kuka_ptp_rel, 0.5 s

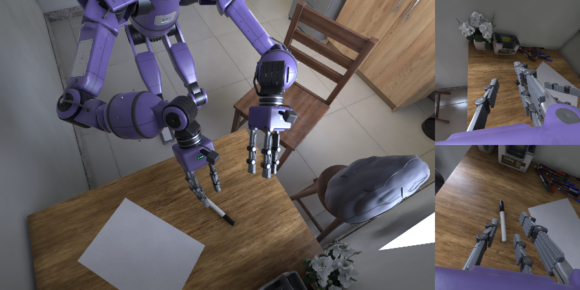R joints 91 56 -35 98 -133 86 42, 780 -139 104, 59 4 -81, 11 -99 3, 42. L joints 89 40 -21 97 -140 75 53, 810 20 179, 72 -38 -59, -9 -89 45, 42. Torso joints 258. Camera 968 -247 776, -41 26 -88, 45 89 6

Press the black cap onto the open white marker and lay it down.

R: PTP_REL {A1 -0.34, A2 0.24, A3 0.00, A4 0.96, A5 -1.02, A6 -0.44, A7 0.59}
